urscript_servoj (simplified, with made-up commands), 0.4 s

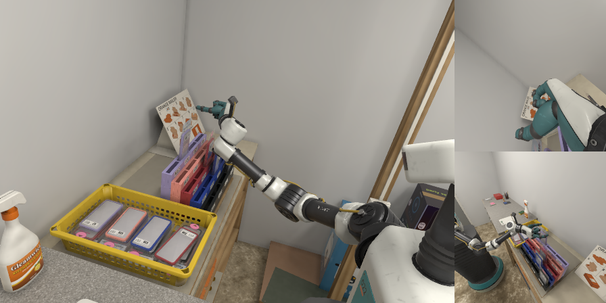R joints 40 51 72 -26 -50 144, 554 -715 1262, 91 -40 -2, -40 -91 8, 62, tips 15 -3 124, 21 42 63, 4 105 125, -10 38 59, -21 38 54. Torso joints 341. Base. Camera 326 413 1650, 10 -89 -45, -98 -17 13
servoj([0.6949, 0.8844, 1.2649, -0.4619, -0.8713, 2.5079])
rq_move(91)
set_thumb([0.015, -0.003, 0.124])
set_index([0.021, 0.042, 0.063])
set_middle([0.004, 0.105, 0.125])
set_ring([-0.010, 0.038, 0.059])
set_little([-0.021, 0.038, 0.054])
set_torso([0.341])
set_base([0.000, 0.000, 0.0000])

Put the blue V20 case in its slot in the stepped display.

servoj([0.6910, 0.8945, 1.2543, -0.4541, -0.8623, 2.5162])
rq_move(92)
set_index([0.021, 0.043, 0.063])
set_little([-0.021, 0.037, 0.054])
set_base([0.005, 0.013, 0.0114])
